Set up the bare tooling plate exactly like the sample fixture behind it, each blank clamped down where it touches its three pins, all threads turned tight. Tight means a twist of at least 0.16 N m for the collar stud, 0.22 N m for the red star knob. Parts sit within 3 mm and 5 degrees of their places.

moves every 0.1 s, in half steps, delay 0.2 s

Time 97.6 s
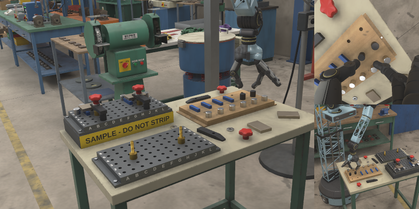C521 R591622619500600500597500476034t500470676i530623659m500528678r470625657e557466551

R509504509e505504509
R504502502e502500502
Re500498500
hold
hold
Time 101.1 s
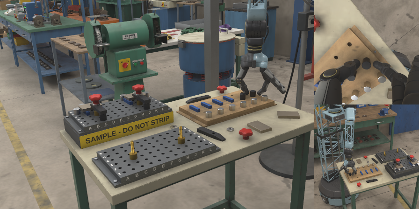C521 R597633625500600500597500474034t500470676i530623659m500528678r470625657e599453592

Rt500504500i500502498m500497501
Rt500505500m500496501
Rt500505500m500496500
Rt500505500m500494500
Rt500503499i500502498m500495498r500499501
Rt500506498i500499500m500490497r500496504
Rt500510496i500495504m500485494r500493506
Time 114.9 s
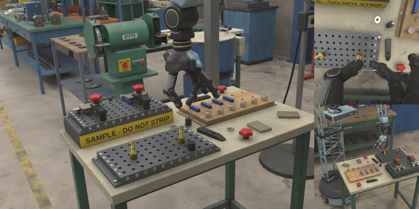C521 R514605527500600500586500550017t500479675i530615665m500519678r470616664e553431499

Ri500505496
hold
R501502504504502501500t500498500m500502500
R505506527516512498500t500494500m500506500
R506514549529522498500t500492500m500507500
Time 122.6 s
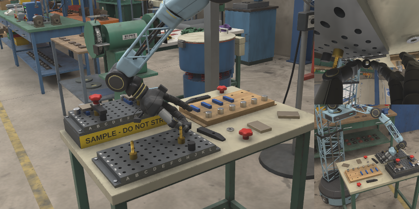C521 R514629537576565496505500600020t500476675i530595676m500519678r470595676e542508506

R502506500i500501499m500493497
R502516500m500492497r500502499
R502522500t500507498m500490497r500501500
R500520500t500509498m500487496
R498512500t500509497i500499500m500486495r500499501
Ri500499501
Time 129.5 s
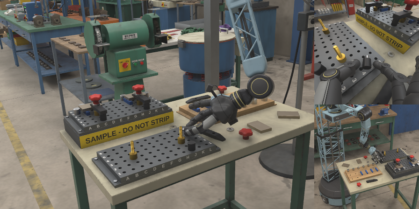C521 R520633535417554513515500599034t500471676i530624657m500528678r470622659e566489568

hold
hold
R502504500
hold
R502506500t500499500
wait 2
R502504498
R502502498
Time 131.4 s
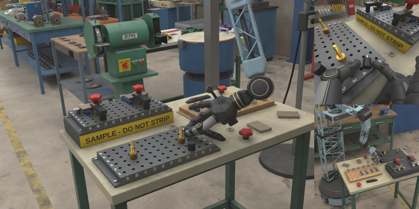C521 R520634535417554513515500599030t500472676i530624657m500525678r470621660e566489568

Rt500510497i500495504m500487496r500499501
Rt500515495i500493506m500480492r500495504
Ri500492506m500482493r500493506
Ri500492506r500492506
Ri500492506m500482493r500493505
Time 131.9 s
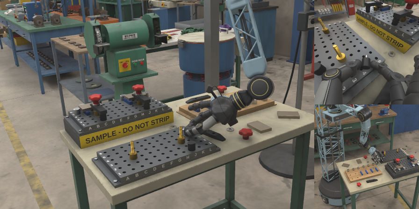C521 R520634535417554513515500599020t500475675i530622659m500519677r470620662e566489568

Rt500513496i500492505r500495504
R500494502i500492505r500498501
R500480502i500492505
R500468500t500511497i500492505m500485495
R500464500t500506498i500492505m500491497r500496502e499466496
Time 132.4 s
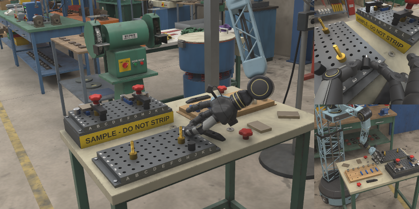C521 R520634535417554513515500599019t500476675i530609669m500519677r470608670e566489568

R498464498502498498500i500491504m500492497r500495503e493458489
R495462493508496497500i500493504m500490496r500494503
R490454487515492494500t500507498i500495502m500488496r500495503
R486442480521488491500t500509497m500486495
R481434475528484489500t500510497m500484494r500496502
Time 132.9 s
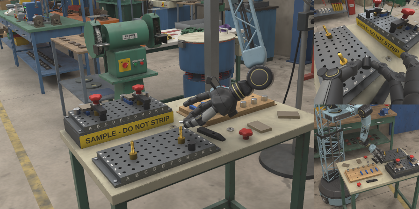C521 R520625535418555513514497599020t500477675i530597675m500520677r470603673e565479566

R478438471534482486500t500512496m500482493r500498501
R474452466538478483500t500511496r500499500
R470468464543474479500r500499500e459430380
R471480462543472479500e460442370
R469484460543472477500m500484494r500497501e468450371
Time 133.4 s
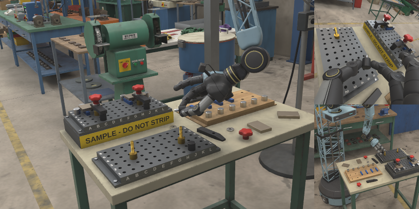C521 R515610528421560516497471596019t500477675i530594676m500519677r470599675e557458548

R469488458543470477500e474454372
R469488460543470477500
R469494460543468475500
R469502458541468475500
R471510460541468475500t500510497r500499500
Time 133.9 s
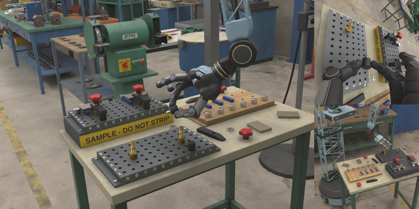C521 R508607518428567520465441573019t500477675i530594676m500519677r470596676e549446516

R471514460540468475500
R469516458540466475500
R469516458540466475500
R471516460538466473500
R471518460536464472500m500485495
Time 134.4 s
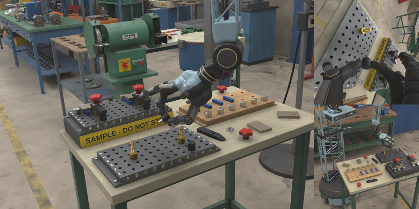C521 R500609508437573525435432534019t500477676i530594676m500519677r470594676e547443485

R469518460536464472500
R471520460536464472500
R471520458534462472500t500509497m500487495
R471520460532462472500t500508497m500488495
R469520462532462472500t500507498m500489496
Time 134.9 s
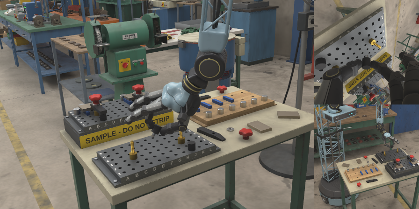C521 R493614499445578529417445493019t500477676i530594676m500519678r470595676e551449453

R469522460530462472500
R471524458530460472500
R471526460528460471500
R474526464523466475500
R481524473519474480500
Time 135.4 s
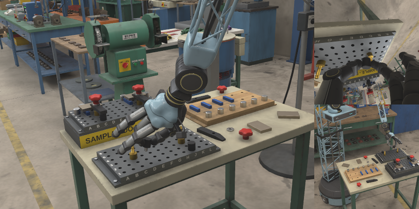C521 R485621487456583535418478447020t500476676i530594676m500519678r470595676e559463428

R490518487512484487500
R495510493505492495500
R496502498502496498500
hold
hold
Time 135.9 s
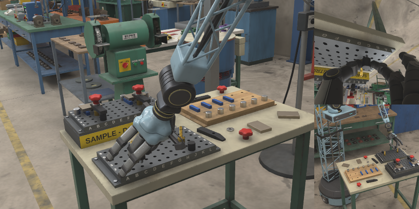C521 R480626481462584538429499430020t500476676i530594676m500519678r470595676e563474419

hold
hold
R504506501
R506514501
R504518501
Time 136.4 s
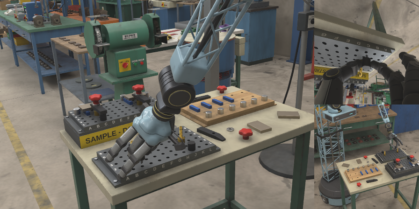C521 R480626481461584538430500429020t500476676i530594676m500519678r470595676e563474419

R502516500
R500518500
R500520500
R502514500
hold
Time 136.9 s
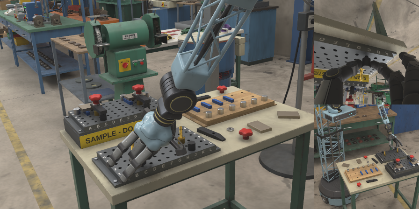C521 R481631481461584538430500429020t500476676i530594676m500519678r470595676e563478419

hold
hold
R500500500t500505498m500492497
Rt500502499m500497499
Rt500499500m500501500
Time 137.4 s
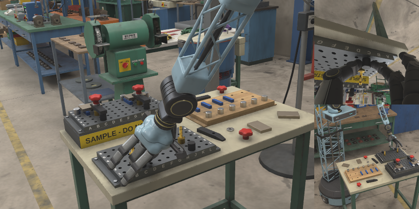C521 R481632481461584538430500429020t500476676i530594676m500519678r470595676e562480419

hold
Rt500499500m500501500
Rt500499500
Rt500497500m500503500
Rt500494500i500510495m500506500r500510495
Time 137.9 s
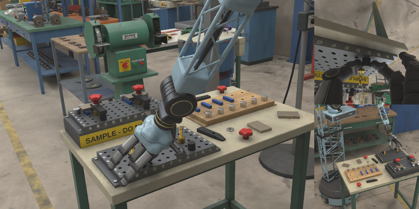C521 R481633481461584538430500429024t500475676i530594676m500522678r470595676e562480419

Rt500495500i500517491r500517491
Rt500497500i500517491r500522487
R500498502i500516490r500519487
R500486502i500514490r500513491
R500474500i500512491r500509493
R500468500
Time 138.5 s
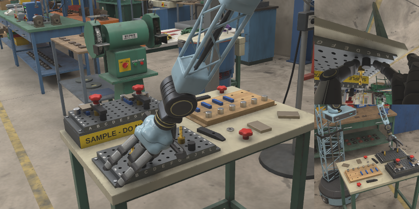C521 R481632481461584538430500429034t500470676i530612667m500527678r470615664e562480419

R503468504498500498500t500502500i500504496m500498500r500502498
R511464522496502498500t500505500m500495500
R522456547494504497500t500504499i500501499m500495499r500502498
R537452575493504495500t500501500i500503497m500499500
R547452593489504493500t500501500m500499500
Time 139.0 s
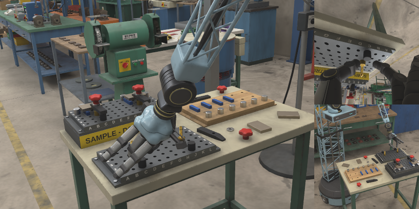C521 R482625482462585537429500429032t500471676i530622660m500526678r470622659e562471421

R550458601487506492500t500505499i500502498m500493498r500501499
R550462601487506492500t500501500i500504497m500500501r500503497
R550470597487506490500t500502500m500498500
R548480595489506491500m500502501r500505496
R546488595489506491500m500501500
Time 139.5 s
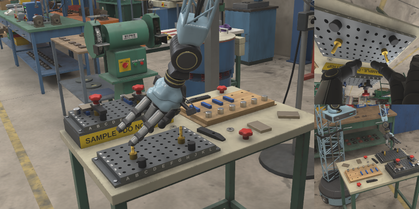C521 R493614505468589531427497432021t500475675i530621661m500520677r470621661e553448450

R547496593489506491500
R547502593489506493500r500501499
R547508593489506493500
R545508590489506493500
R545508590489506493500
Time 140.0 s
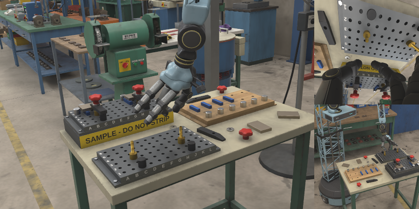C521 R505611528476594524423497436023t500476676i530625657m500522678r470625657e550437485

R547510593489506493500
R549512593489506491500
R549512593489506491500
R549512593489506493500
R548512597489506493500
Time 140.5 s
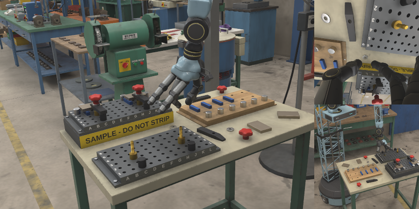C521 R517614552484597517420497440023t500476676i530625657m500522678r470625657e554436519

R552516601487508490500e551516623
R553518606487508490500
R555522608487508490500
R559532610489506491500
R552540601489506491500
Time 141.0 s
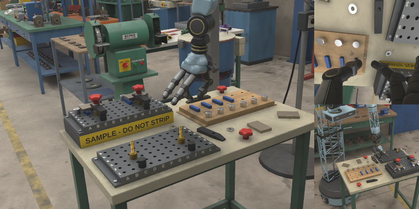C521 R530618577492599508416498446023t500476676i530625657m500522678r470625657e566439551

R539540576493506493500
R522532547494504497500
R511518522
R507508509500500500500
hold
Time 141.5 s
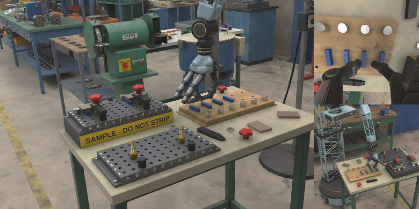C521 R541627599500600500414500450023t500476676i530625657m500522678r470625657e577451573

hold
hold
hold
R500514500
R500530500
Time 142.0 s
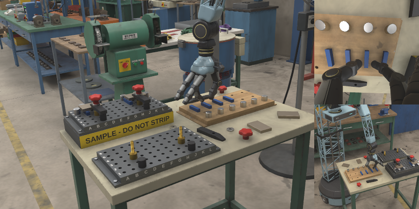C521 R542628601500600500414500450023t500476676i530625657m500522678r470625657e578452574

R500536500
R500528500
R500514500
hold
Rt500499500
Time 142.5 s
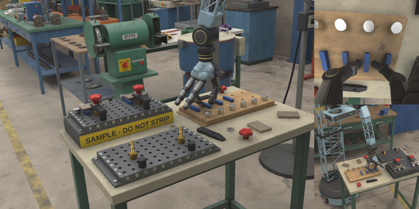C521 R542634601500600500413500450023t500476676i530625657m500522678r470625657e576457575

hold
Rt500501500m500499500
Rt500504500m500495500
hold
Rm500495500
Rt500504500m500495500
Rt500504500
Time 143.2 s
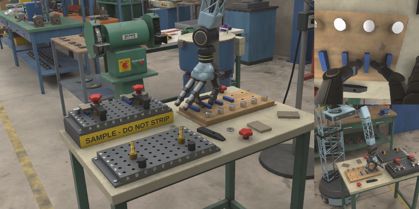C521 R542634601500600500413500450018t500478675i530625657m500519678r470625657e576458575

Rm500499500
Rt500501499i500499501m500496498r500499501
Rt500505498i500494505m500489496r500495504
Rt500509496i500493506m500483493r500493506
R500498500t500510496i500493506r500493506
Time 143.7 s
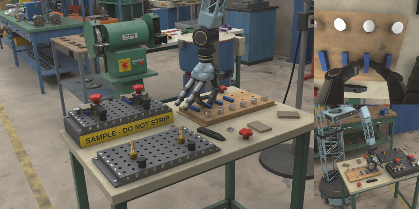C521 R542634601500600500413500450012t500481675i530624657m500515678r470624657e576458575

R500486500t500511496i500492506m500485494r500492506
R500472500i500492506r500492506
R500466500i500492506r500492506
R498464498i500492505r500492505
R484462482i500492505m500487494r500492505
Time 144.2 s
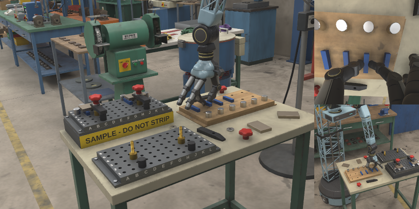C521 R542631601500600500413500450009t500482675i530613666m500514677r470613666e577455574

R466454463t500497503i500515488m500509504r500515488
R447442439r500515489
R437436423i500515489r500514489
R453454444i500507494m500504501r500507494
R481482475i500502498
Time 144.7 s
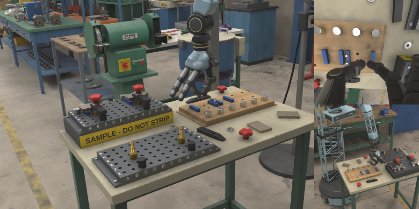C521 R534618591499600500414499450005t500484675i530621660m500512678r470620661e575445567

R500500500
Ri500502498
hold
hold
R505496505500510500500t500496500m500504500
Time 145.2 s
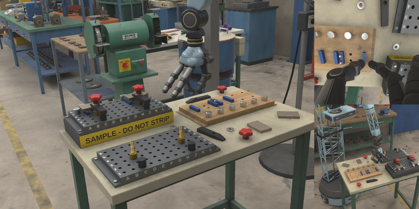C521 R530614586500600500413500450008t500483676i530622660m500514678r470625657e572440561

R511490511500524500500t500493500m500507500
R514488514500534500500t500490500m500510500
R518494516500538500500t500488500m500511500
R518500516500540500500t500487500m500512500
R518502516500540500500t500487500m500512500
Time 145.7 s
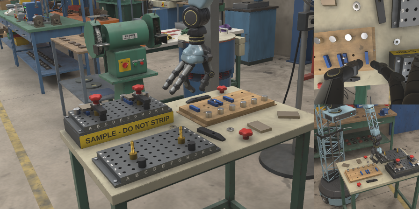C521 R532613588500600500406500466022t500477676i530623659m500522678r470625657e572439560

R518502516500540500500t500487499m500512500
R518504516500540500500t500488499m500512500
R518506516500540500500t500489500m500511500
R518508516500540500500t500492500
R516508516500540500500
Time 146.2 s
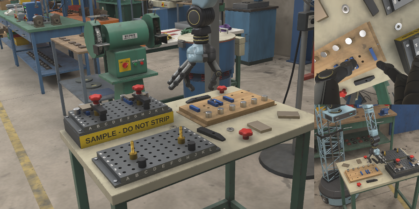C521 R536613592500600500400500499053t500461676i530623659m500537678r470625657e572439560

R516508516500540500500
R518510518500538500500
R518512516500538500500
R518512516500540500500
R516512516500540500500
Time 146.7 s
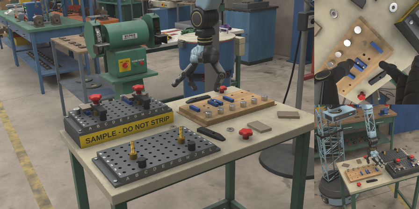C521 R541616597500600500407500538068t500453676i530623659m500544678r470625657e572441561

R518514516500540500500
R518516516500540500500
R518518518500540500500
R516520516500538500500
R516524514500536500500
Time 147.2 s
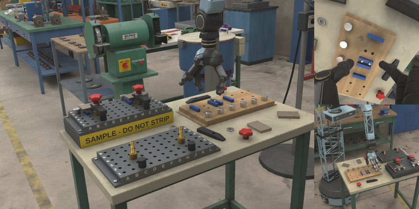C521 R545619601500600500425500566068t500453676i530623659m500544678r470625657e571444562

R517530512500532500500
R511524509502522500500
R505514507502512500500
hold
R500502500
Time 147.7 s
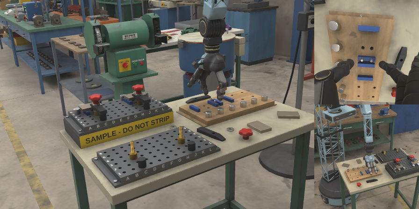C521 R549626605500600500448500586068t500453676i530623659m500544678r470625657e570450565

R500500500500500502500
hold
hold
R500502498
R500514498
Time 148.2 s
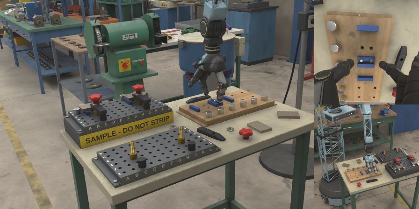C521 R549626605500600500450500587068t500453676i530623659m500544678r470625657e571451565

R502528500
R502530500
R500524500
R500518500
R500516500500500500500
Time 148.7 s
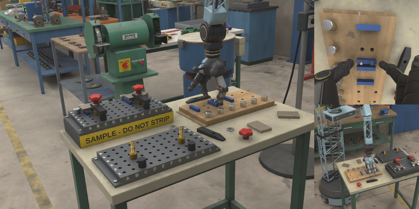C521 R550631605500600500450500587068t500453676i530623659m500544678r470625657e570455567

R500512500
hold
hold
R502502500
R502504500
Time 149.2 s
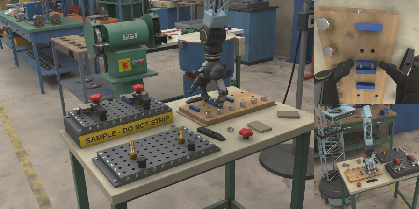C521 R549634605500600500450500587068t500453676i530623659m500544678r470625657e570458567

Rm500501500
R500504500
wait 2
Rt500504500i500502498m500497500
Rt500505500m500495500
hold
Rt500505500
Rt500505500m500496500
Rt500505500m500496500
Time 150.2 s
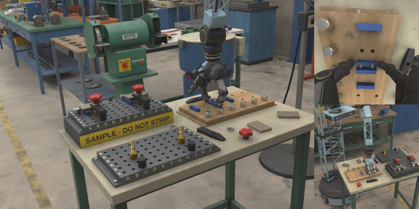C521 R549634605500600500450500587062t500455676i530622659m500541678r470625657e570458567

Rt500505500m500496500
Rt500502500i500502498r500499501
Rt500508499i500499500m500489498r500495504
Rt500513497i500496504m500481496r500493506
Rt500515497i500493506m500480495r500493506
Rt500516497i500493505m500480496r500492506
R502498500i500493505r500492506
R502486500i500493505r500492506e495488489
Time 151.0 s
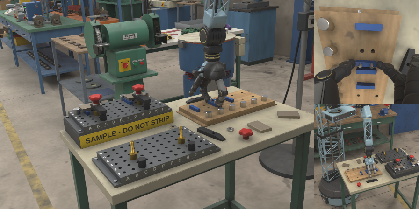C521 R549634605500600500450500587055t500458676i530617664m500536677r470619662e570458567

R500476500i500493505m500480495r500492505e496482487
R498468500t500513498i500494504m500480495r500492505e500474488
R498468500t500512498i500497502m500481496r500492505e503474492
R500470500i500501500m500482496r500492505
R497474494500500498500t500511498i500500499m500483496r500493504
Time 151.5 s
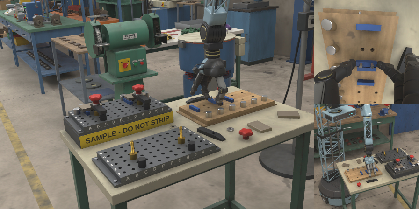C521 R550630605500600500450500587054t500460676i530607671m500537678r470607670e570454566

R490474483503498494500i500501499r500496502
R482474467507498491500m500484496
R474474450512498485500t500510498r500499500e445486408
R467474439512496483500r500498500e440488389
R464474435514496482500e439496377
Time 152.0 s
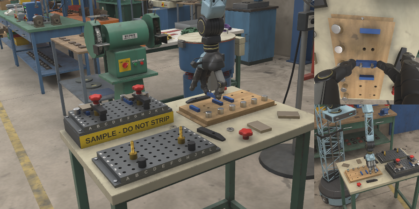C521 R548623602503600502449499586054t500460676i530602674m500537678r470599675e566449557

R464474433515496480500t500511498m500483496r500497501e442502370
R463476427515496478500e447508366
R462476423515496478500e453512365
R460478420517496476500e460518368
R453478411520496472500e466526371
